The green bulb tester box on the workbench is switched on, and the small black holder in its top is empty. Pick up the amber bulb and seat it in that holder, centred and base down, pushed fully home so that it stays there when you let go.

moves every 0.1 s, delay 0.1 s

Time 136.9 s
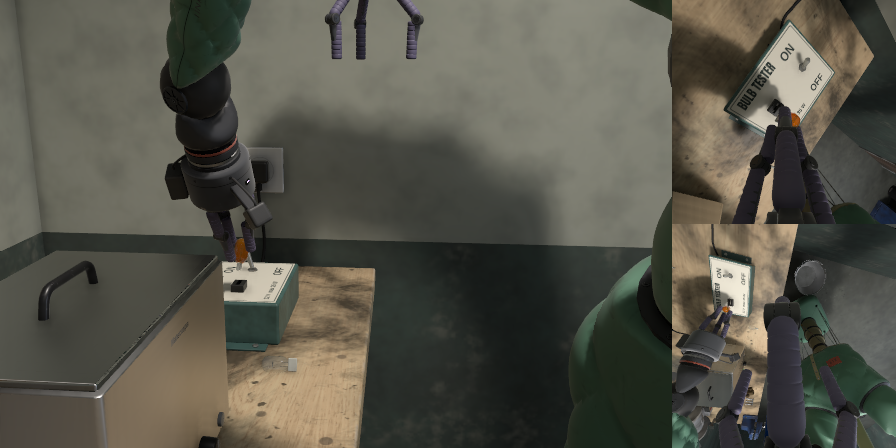C514 R513498472500600500577500563102e594423440 L467559456507588546544456578021e496445372

L501505501
hold
hold
hold
L501498500
hold
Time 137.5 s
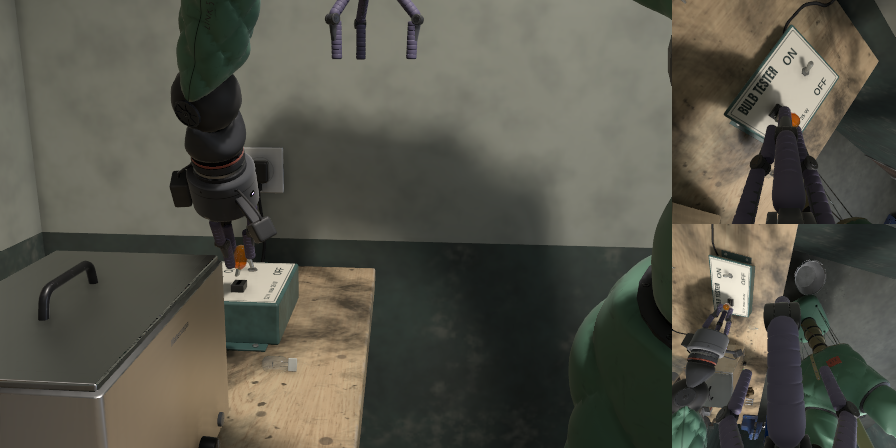C514 R513498472500600500577500563102e594423440 L467561456503587548545456577021e496446372

hold
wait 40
L502501500501502502500
L502503501501504504500
L502505502501505505500
L502504502
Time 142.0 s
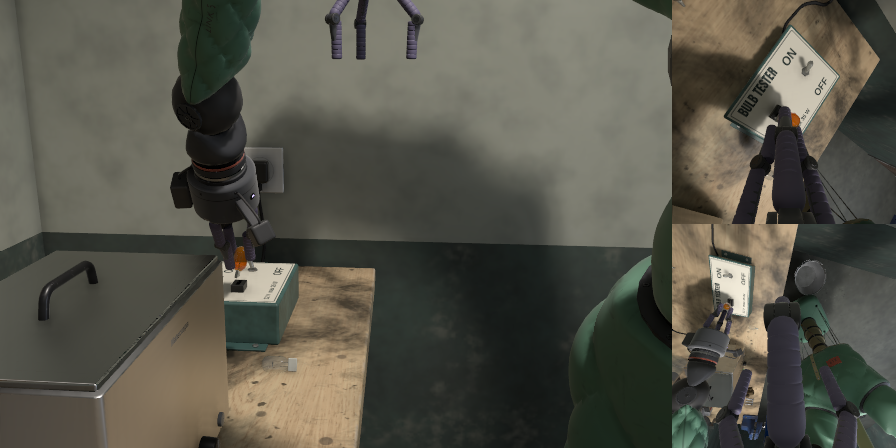C514 R513498472500600500577500563102e594423440 L467562457502587549548456576021e496447372

L502503501
L503502501
L503501501500500501500
L503501501
L503500501501500499500
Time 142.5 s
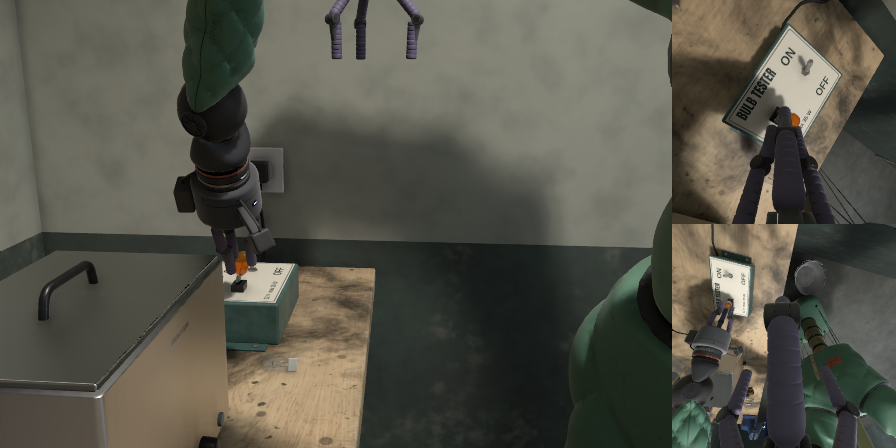C514 R512498472500600500577500563102e594423440 L468564457501587549551457575021e496448373

L502500500501499495500
L500500500502499491500
L499501499504499489500
L498502498505499488500
L498502497506499488500
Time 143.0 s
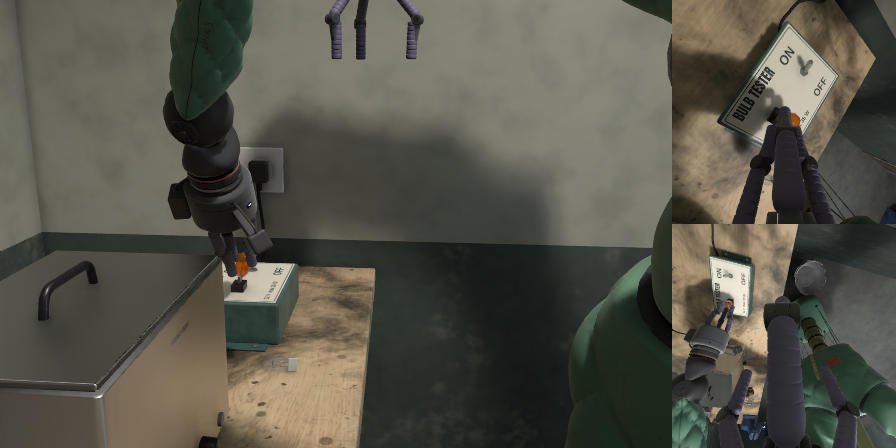C514 R512498472500600500577500563102e594423440 L467565458509585551546451574021e494450373

L498502497507499489500
L497502497507499489500
L498502498506500492500
L499503499
L501503499502500498500
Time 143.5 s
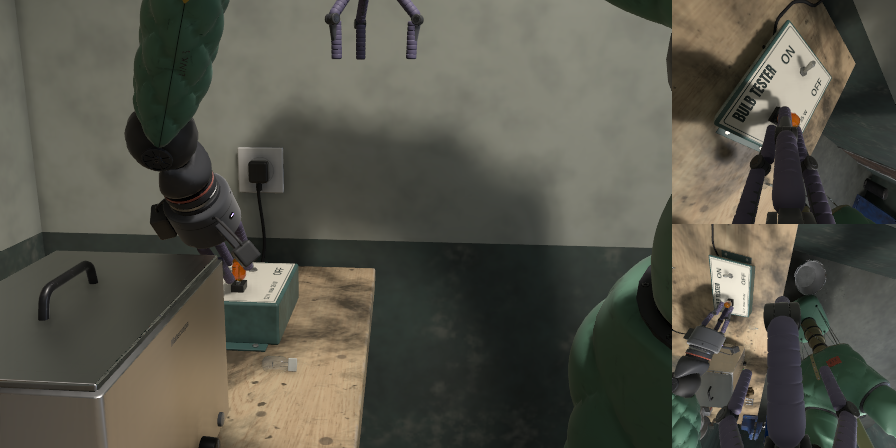C514 R512498472500600500577500563102e594423440 L466566457521579558537439570021e490456370

L501504499
L502505498
L502507498
L503509498
L503511498
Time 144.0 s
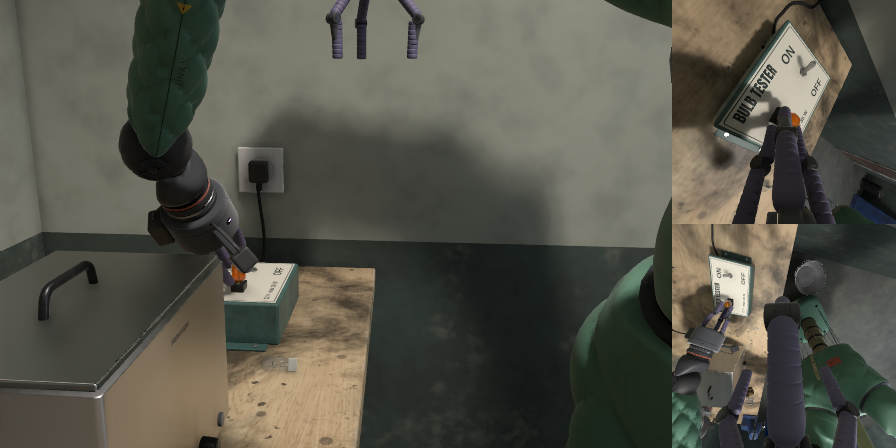C514 R513497471500600500577500563102e594423440 L466567456522577560536436568021e489458370

L503513498
L503515498
L500499500500500500500
L501499500498500501500
hold
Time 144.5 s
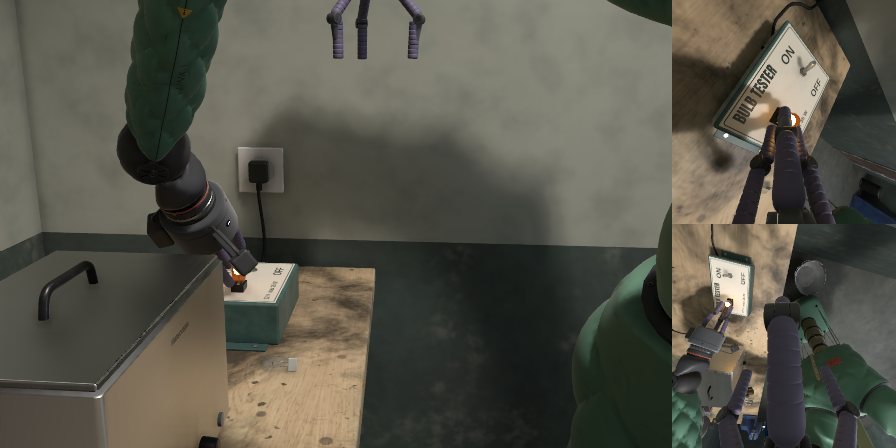C514 R513498472500600500577500563102e593423440 L466567456522576561535435567021e489459370

hold
hold
hold
hold
L502498500499500501500
hold
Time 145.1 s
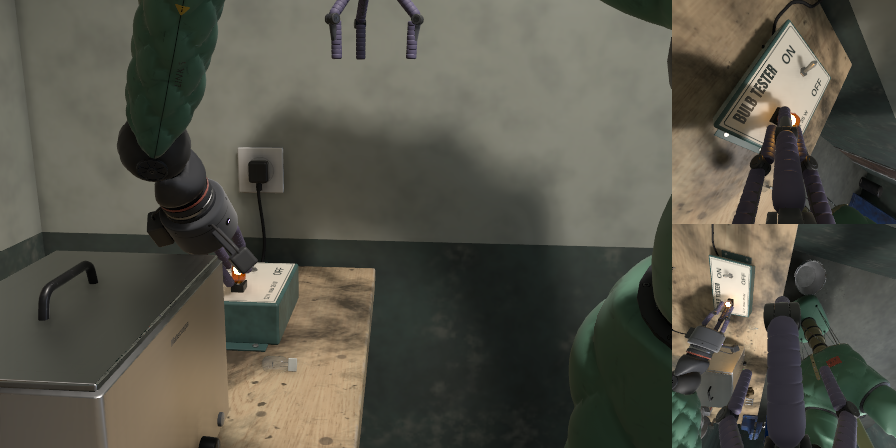C514 R512498472500600500577500563102e594423440 L466567457522577560536436568021e489458370

hold
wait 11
L502498499500500501500
hold
hold
hold
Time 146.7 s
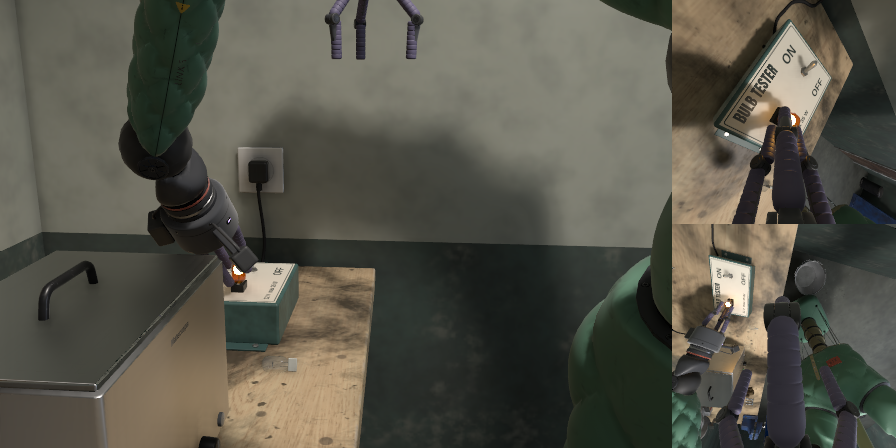C514 R512498472500600500577500563102e594423440 L466567457522577559536437569021e489457370

hold
hold
L502498500
L502498500500500501515
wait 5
L500496498
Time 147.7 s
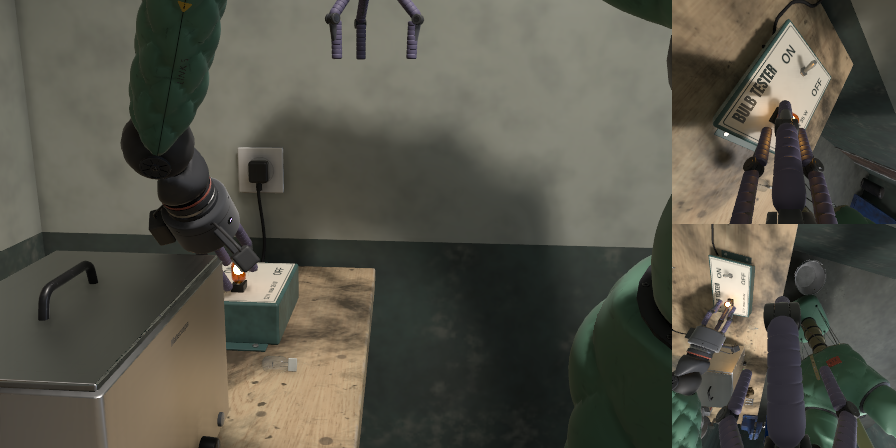C514 R513498472500600500577500563102e594423440 L466567457521578559536437569036e490457370

L499490494
L498479490
L497464486
L496449484
L496438483
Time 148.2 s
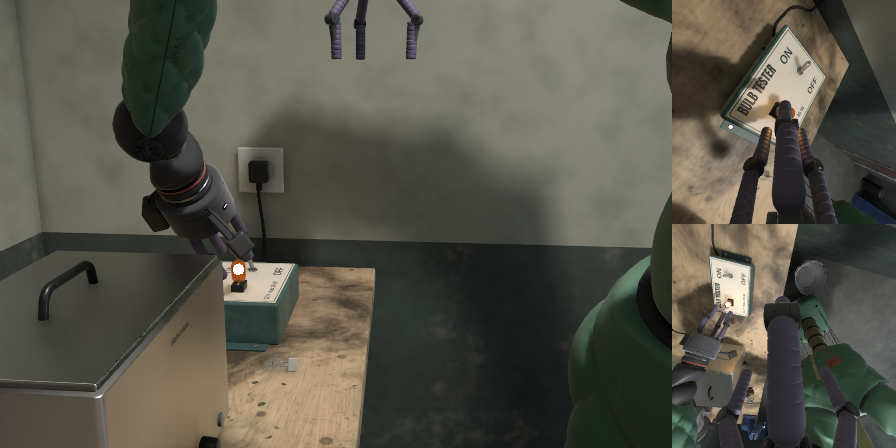C514 R512498472500600500577500563102e594423440 L465560453521578560536437569036e490453367

L497434486
L499439489
L500451493
L501469496
hold
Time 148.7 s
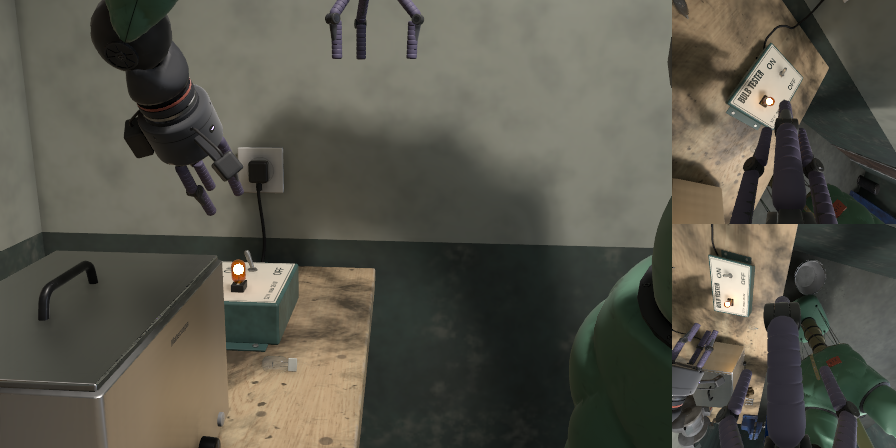C514 R513498472500600500577500563102e594423440 L463539449521578560536437569036e497439359

hold
hold
hold
hold
hold
